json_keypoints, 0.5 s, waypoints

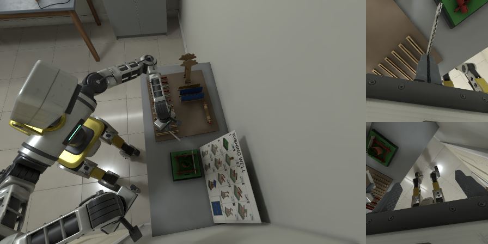R 450 -143 449, 0 0 -100, -10 -100 0, 110. L 386 263 150, 15 -4 -99, -29 -96 0, 3. Base. Camera 584 -62 1123, -13 38 -92, 91 42 4
{"right": {"points": [449.9, -142.6, 569.2, 456.5, -78.5, 449.0, 444.1, -207.9, 449.5]}, "left": {"points": [368.5, 268.8, 269.0, 382.8, 252.5, 150.4, 389.5, 274.2, 150.4]}, "base": [0.0, 0.0, 0.000]}

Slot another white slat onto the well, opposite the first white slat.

{"right": {"points": [449.5, -142.8, 569.4, 456.1, -78.6, 449.2, 443.7, -208.0, 449.6]}, "left": {"points": [473.2, 180.2, 299.0, 477.3, 159.5, 180.4, 493.0, 171.9, 180.5]}, "base": [-0.3, 0.0, 0.000]}
